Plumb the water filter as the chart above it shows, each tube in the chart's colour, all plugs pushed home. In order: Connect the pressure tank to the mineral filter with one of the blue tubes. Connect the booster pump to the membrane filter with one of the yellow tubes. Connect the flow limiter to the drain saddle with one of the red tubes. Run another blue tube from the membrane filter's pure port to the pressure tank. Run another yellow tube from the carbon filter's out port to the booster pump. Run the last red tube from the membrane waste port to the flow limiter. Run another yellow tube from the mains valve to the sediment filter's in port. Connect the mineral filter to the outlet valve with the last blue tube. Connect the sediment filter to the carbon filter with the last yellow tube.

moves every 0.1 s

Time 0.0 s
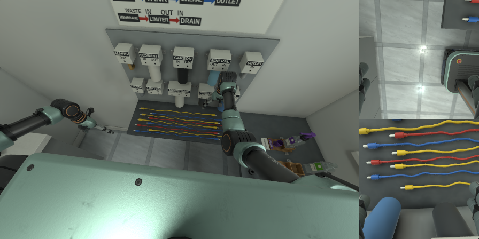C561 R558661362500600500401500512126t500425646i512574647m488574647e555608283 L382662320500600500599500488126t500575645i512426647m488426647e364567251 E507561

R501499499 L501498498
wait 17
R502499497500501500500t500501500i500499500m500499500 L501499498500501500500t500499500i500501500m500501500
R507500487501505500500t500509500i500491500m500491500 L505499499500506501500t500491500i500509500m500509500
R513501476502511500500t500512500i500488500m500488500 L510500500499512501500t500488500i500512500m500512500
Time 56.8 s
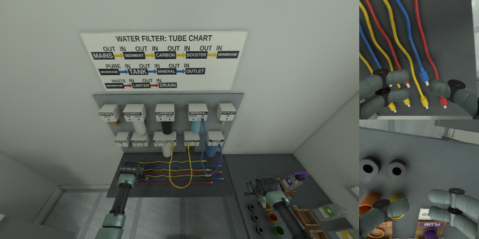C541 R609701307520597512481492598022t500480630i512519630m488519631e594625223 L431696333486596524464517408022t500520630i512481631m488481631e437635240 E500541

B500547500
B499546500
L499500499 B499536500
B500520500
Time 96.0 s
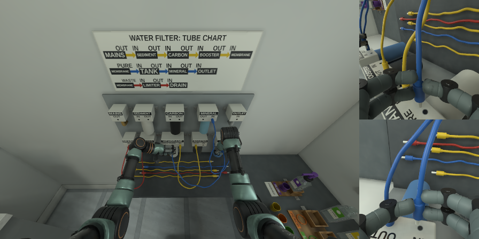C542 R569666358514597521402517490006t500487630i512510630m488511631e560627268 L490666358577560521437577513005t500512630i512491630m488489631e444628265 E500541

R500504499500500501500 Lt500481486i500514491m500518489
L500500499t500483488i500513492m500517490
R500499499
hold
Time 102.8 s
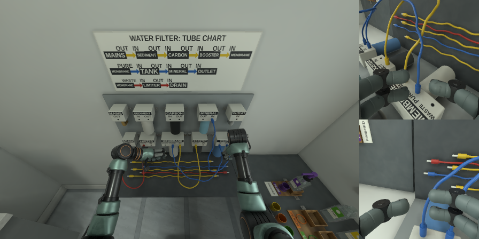C541 R581658344527595515404528496022t500480629i512519631m488519631e564630262 L475652342565568533428569499022t500520629i512481630m488481630e436634248 E500541

R524503473500509503500 L473496480498485508500
R532502477501513504500 L473504482497484508500
R538502478501516505500 L472510482497484508500
R540501481501517505500 L474514484497485507500
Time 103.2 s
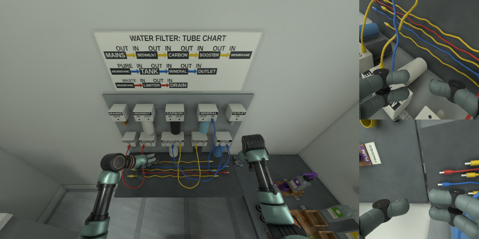C541 R595660335524596511404522515022t500480629i512519631m488519631e582629254 L463655335548577543423560479022t500520629i512481630m488481630e431635235 E500541

R541501482502517505500 L474517485497485507500
R538502484502518505500 L473518485497485507500
R534505486502518504500 L473517485497486506500
R528508489503517503500 L473516486496486506500
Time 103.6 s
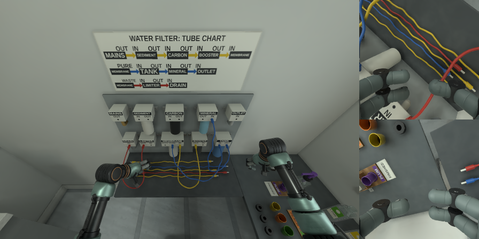C541 R611662329520598508410515541022t500480629i512519631m488519631e602622247 L451663329530582548424551460022t500520629i512481630m488481630e427634225 E500541

R522512490503517503500 L473516486495485506500
R513515493502516503500 L475514487495486505500
R506517496502514502500 L477512488496488505500
R500518498502511501500 L480510490496489504500
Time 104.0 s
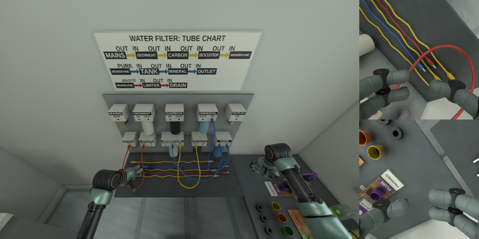C541 R616669326518598507421510560022t500480629i512519631m488519631e607619243 L440669324514587546430542442022t500520629i512481630m488481630e424633219 E500541

R496516499501509500500 L484507492497491503500
R496508500 L491503495
R498501500
hold
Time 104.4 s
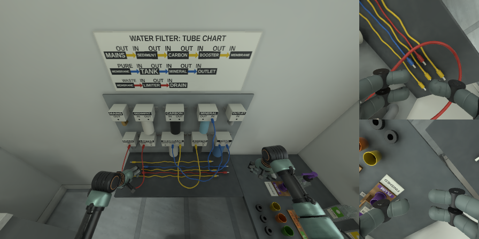C541 R615672327519598507425510565022t500480629i512519631m488519631e605621243 L437671322510589545433540437022t500520629i512481630m488481630e423632218 E500541

hold
hold
R499499499 B500501500
B500509500
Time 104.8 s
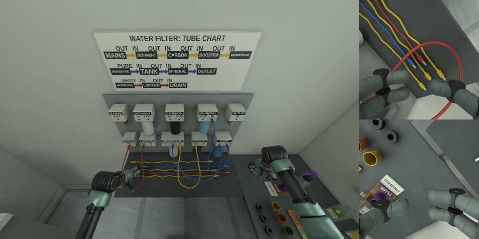C541 R615672327519598507424510565022t500480629i512519631m488519631e604621243 L437670323510589545433540437022t500520629i512481630m488481630e423632218 E500541

B500522500
B501531500
B501529500
B500516500
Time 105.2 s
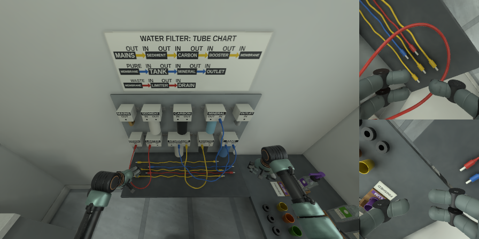C541 R615672327519598507424511565022t500480629i512519631m488519631e607621243 L438671323511589545433540437022t500520629i512481630m488481630e425632218 E500541

hold
L510496498
hold
hold
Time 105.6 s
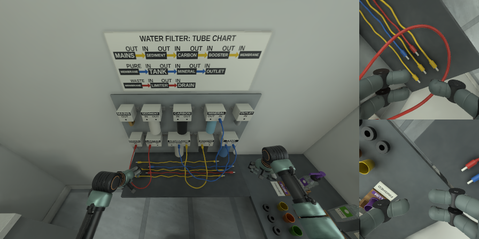C541 R614673327519598507424510565022t500480629i512519631m488519631e602621243 L437670322510589545433540437022t500520629i512481630m488481630e421633218 E500541

hold
hold
hold
hold
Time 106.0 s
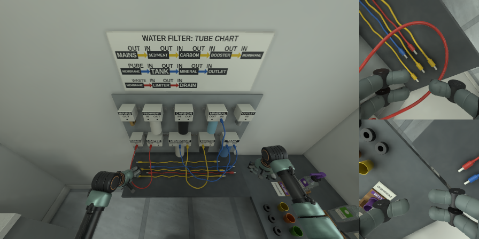C541 R615672327519598507424510565022t500480629i512519631m488519631e606621243 L438671322510589545433540437022t500520629i512481630m488481630e424632218 E500541

hold
R503506499501504501500 L495504499499497501500
R501512498502508501500 L486512499497493502500
R500517496502512501500 L478518498495489503500
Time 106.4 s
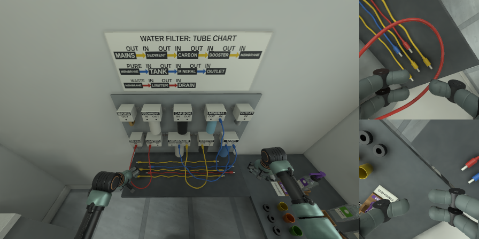C541 R615676326518598507430508570022t500480629i512519631m488519631e603622243 L433674322506590543437537432022t500520629i512481630m488481630e422632218 E500541

R501520495503515501500 L474521497494487504500
R503523492503516501500 L471524495493485504500
R504525489503517501500 L471525493493484504500
R504524487504517501500 L472524492493484504500
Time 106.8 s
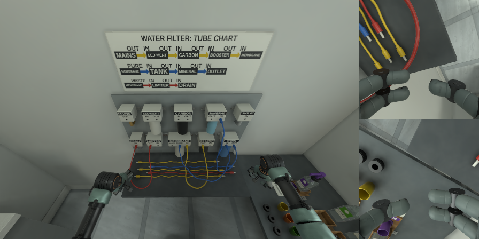C541 R617686323518598506449504586022t500480629i512519631m488519631e602623240 L421685320492594533452526416022t500520629i512481630m488481630e420632221 E500541

R503523486504517501500 L472524491492485503500
R503523486504518501500 L471525491492484503500
R503523488504518500500 L470525494492484503500
R503524494504517500500 L471527500491484502500
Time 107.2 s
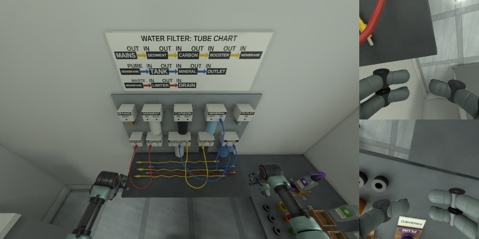C541 R619697318519598507473499596022t500480629i512519631m488519631e601624236 L408696317482597518473513405022t500520629i512481630m488481630e417632226 E500541

R502524504503516500500 L474526510492485501500
R500521522502513499500 L482522525494489500500
R496517536502509499500 L490517539496492500500
R486511542 L502512545
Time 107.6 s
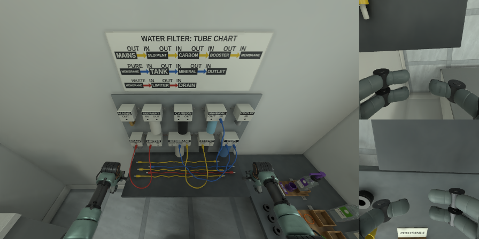C541 R618706328521598507490496599022t500480629i512519631m488519631e593627247 L402705329479598507488505401022t500520629i512481630m488481630e419632245 E500541

R474507539 L514508541
R462504531 L522504530
R455502519 L526502519
R452501511 L527502511
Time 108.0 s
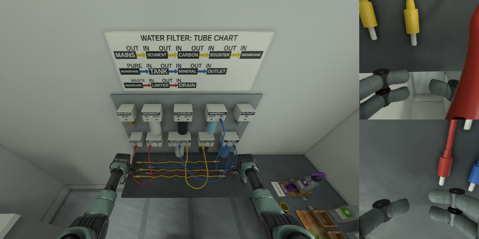C542 R601708340521598507489496599022t500480629i512519631m488519631e580628260 L411708341479598507488504401022t500520629i512481630m488481630e428630259 E500541

R453501506 L526501507
R457501504 L523501504
R464501502 L520501502
R472500501 L516501500
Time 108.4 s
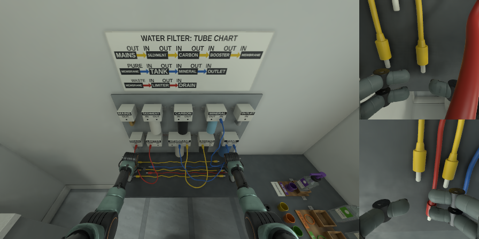C541 R584709342521597507489495599022t500480629i512519631m488519631e568629262 L421709343479598507488505401022t500520629i512481630m488481630e435630262 E500541

R478500499 L512500499
R487499499 L507500499
hold
R500499499 L500499499
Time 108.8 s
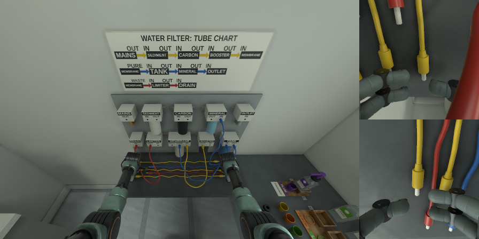C541 R580709343521598507489495599022t500480629i512519631m488519631e564630262 L424709344479598507488505401022t500520629i512481630m488481630e437630262 E500541

hold
R500500499500500500500
hold
R494501498 L501501498
R485505498 L504503497
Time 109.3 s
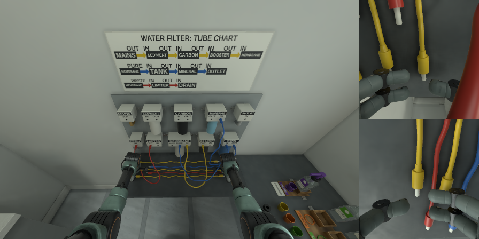C541 R579709342521598507489495599022t500480629i512519631m488519631e564630262 L424709343479598507488505401022t500520629i512481630m488481630e437630262 E500541

R481508498 L507505496500499500500
R484508499 L507506496
R489506497 L507506497
R496503494 L507504498
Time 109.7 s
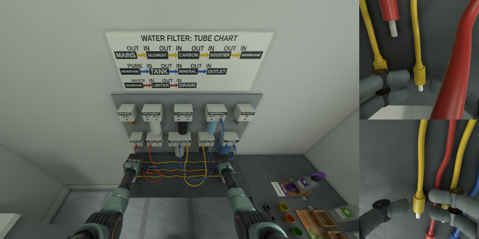C541 R572713342521598507489495599022t500480629i512519631m488519631e560630262 L427712342480598507489505401022t500520629i512481630m488481630e439630262 E500541

R499503492 L506504499500500501500
R500503492 L505504498
R499502492 L504504498
R499501492 L502503498
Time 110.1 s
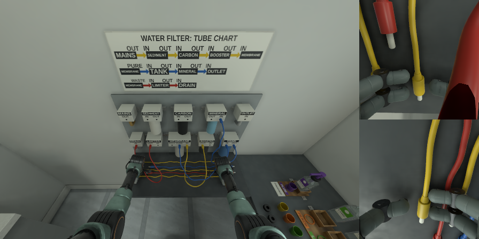C541 R572714339521598507489495599022t500480629i512519631m488519631e559631259 L429714342479598507489504401022t500520629i512481630m488481630e441630263 E500541

R499500492 L501503498
R499499492 L500502498
R500500493 L500502498
R500502496
